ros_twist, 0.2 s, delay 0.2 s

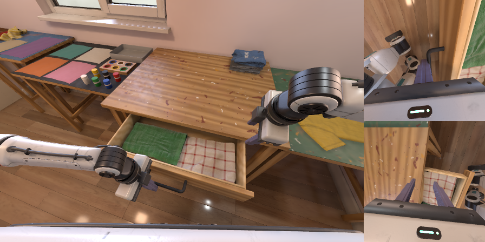R 411 -237 924, 33 -9 -94, -90 26 -34, 61. L 271 114 734, -2 -26 -97, 96 -26 5, 0. Base. Camera 145 2 1304, 64 1 -77, 1 -100 0

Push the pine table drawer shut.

right_twist: {linear: {x: 0.000, y: 0.000, z: 0.000}, angular: {x: 0.00, y: 0.00, z: 0.00}}
right_gripper: {position: 0.061}
left_twist: {linear: {x: 0.090, y: -0.026, z: 0.004}, angular: {x: 0.10, y: -0.09, z: 0.03}}
left_gripper: {position: 0.000}
cmd_vel: {linear: {x: 0.000, y: 0.000}, angular: {z: 0.00}}
